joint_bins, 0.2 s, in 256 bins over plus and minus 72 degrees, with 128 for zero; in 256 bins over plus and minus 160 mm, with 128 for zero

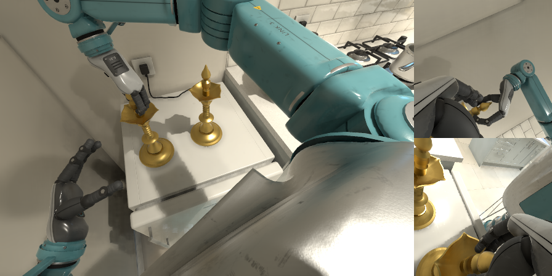R joints 103 20 -93 70 114 -108 -132, 492 -142 255, 25 2 -97, -96 -9 -25, 33, tips 15 23 125, 23 71 126, 6 70 125. L joints -5 20 -29 130 85 -14 35, 347 -6 278, 0 -94 35, -100 0 0, 96, tips 15 12 123, 21 -106 124, 4 -106 125. Torso joints 364. Base. Head -43 53. Camera 104 -50 561, 44 -40 -80, -68 -74 0

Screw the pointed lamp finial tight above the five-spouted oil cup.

128 128 128 128 128 128 128 76 128 132 128 129 125 128 128 127 129 128 128 128 128 128 128 128 255 128 128 128 128 128 128 128 128 128 128 128 128 128 128 128
